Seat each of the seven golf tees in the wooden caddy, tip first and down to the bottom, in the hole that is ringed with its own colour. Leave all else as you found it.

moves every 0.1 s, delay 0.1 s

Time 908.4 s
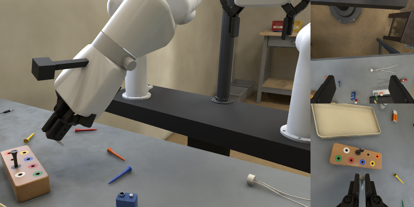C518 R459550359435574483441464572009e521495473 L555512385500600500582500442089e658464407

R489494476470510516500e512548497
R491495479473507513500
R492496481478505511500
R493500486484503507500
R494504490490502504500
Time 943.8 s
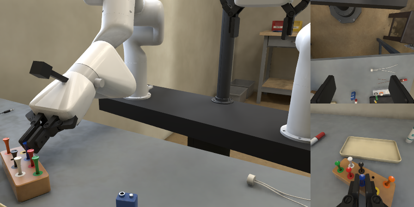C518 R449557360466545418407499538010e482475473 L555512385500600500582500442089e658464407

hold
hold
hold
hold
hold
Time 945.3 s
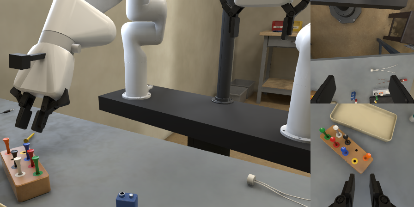C518 R441553376480585451402488518027e490459489 L555512385500600500582500442089e658464407

R481511520531488492500
R482511518528489492500
R488514513521491493500
R492514509513495495500
R495510504506498497500
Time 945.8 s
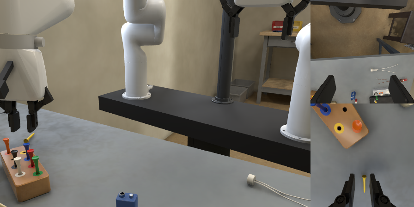C518 R433558385497600494400497494027e482467480 L555512385500600500582500442089e658464407

R498504502
hold
hold
R500501500
hold
R500504500
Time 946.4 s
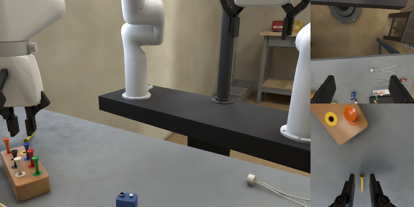C518 R431561386500600500400500492027e480470477 L555512385500600500582500442089e658464407

R500510500e503505496
R500515500
R500514500
R500508499
R500506500
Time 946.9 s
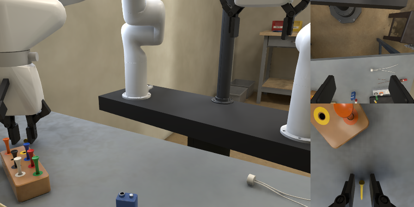C518 R431566386500600500400500492027e480472476 L555512385500600500582500442089e658464407

R501504500
hold
hold
R500500500500501500490
R500500500500501500490
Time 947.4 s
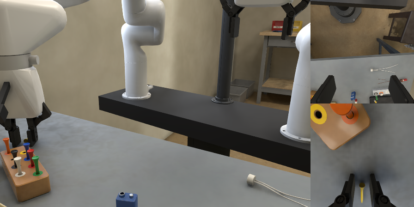C518 R431567386500600500400500492026e480472475 L555512385500600500582500442089e658464407

R500500500500500500490
R500500500500499500492
R500500500500500500492
R500500500500500500490
hold
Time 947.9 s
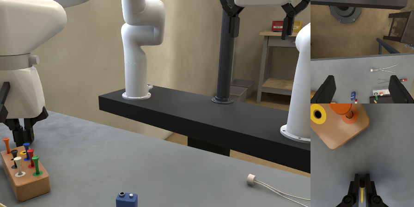C518 R431567386500600500400500493010e480472475 L555512385500600500582500442089e658464407

hold
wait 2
R501492497496501500500
R503483494491501501500
R506474490482502502500
R509474488474503503500
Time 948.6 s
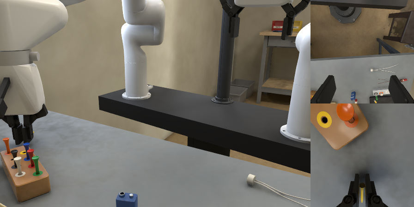C518 R432564385500600494400499493009e481470478 L555512385500600500582500442089e658464407

R509475487468505502500
R510476485465505502500
R508480487468504502500
R506484489473503502500
R503488492480503502500
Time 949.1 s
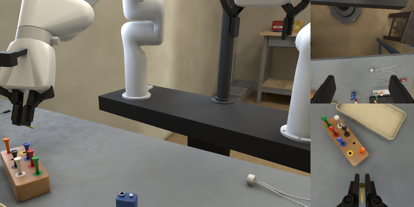C518 R437551378494583445400494501009e481457492 L555512385500600500582500442089e658464407

R503492494486503501500
R502494495489502500500
R502498496492501500500e487504497
R504499496492501500500e500502497
R507498495490500499500
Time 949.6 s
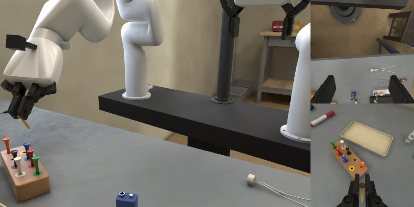C518 R437546375490565425401493507009e471458493 L555512385500600500582500442089e658464407

R506493492486501499500
R504490490481501500500
R507491486475501500500
R506491485471502500500
R504493486473502500500
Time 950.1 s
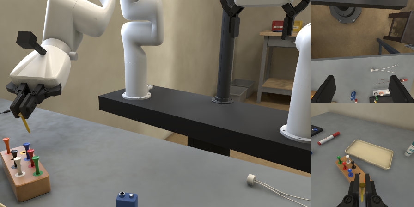C518 R441543370489541409401496510009e477457493 L555512385500600500582500442089e658464407

R504498489477501500500
R504505493485500500500
R503510497492500500500
R502507498
hold
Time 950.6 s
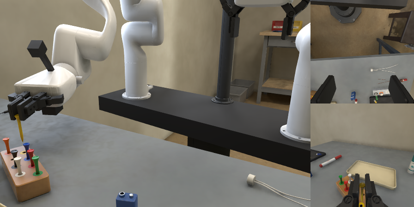C518 R443543365487509401401499513009e477460488 L555512385500600500582500442089e658464407

hold
R500500500
hold
R500504500
R500507500500500501500
R500511500
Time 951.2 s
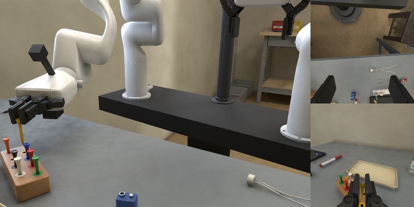C518 R443545365487509401401500513009e477461487 L555512385500600500582500442089e658464407

R500511500
R500512500
R500511500
R501511500
R501511500
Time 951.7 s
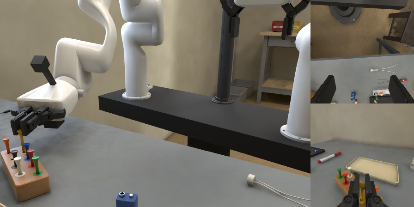C518 R443551365487508401401499513009e477463484 L555512385500600500582500442089e658464407

R500507500
R500506500500500500510
R500503500500500500507
hold
hold
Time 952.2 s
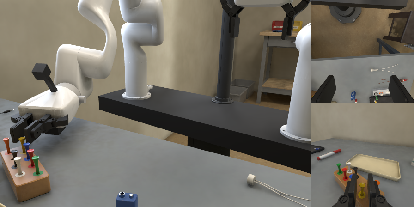C518 R443554365487508401401499513017e476465482 L555512385500600500582500442089e658464407

hold
hold
R501496507
R502490515
R502478520
R502468520500500500540
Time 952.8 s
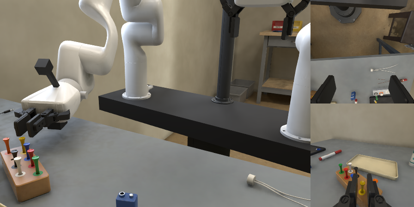C518 R444551369487508401401499513017e477463485 L555512385500600500582500442089e658464407

R502460518500500500540
R502462516500500500540
R501471511500500500540
R500483507500500500540
R500493503500500500540
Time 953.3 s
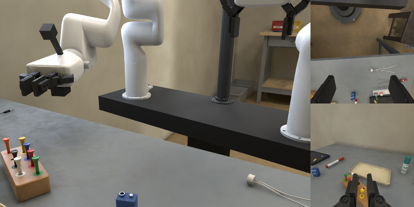C518 R445534376487508401401499513017e479453500 L555512385500600500582500442089e658464407

R500497501500500500540
R500500500500500500540
R500499500500500500533
hold
hold
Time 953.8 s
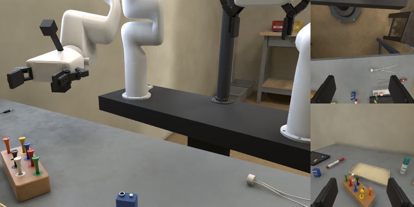C518 R445533377487508401401499513085e479452502 L555512385500600500582500442089e658464407

hold
hold
hold
hold
hold
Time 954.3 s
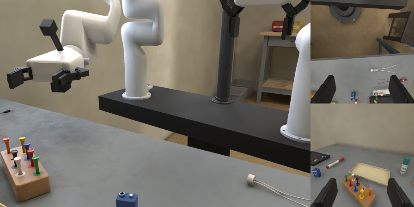C518 R445532377487508401401499513085e479452502 L555512385500600500582500442089e658464407

hold
hold
hold
hold
hold
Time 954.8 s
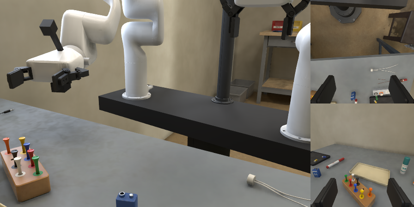C518 R445533377487508401401499513085e479452502 L555512385500600500582500442089e658464407

done
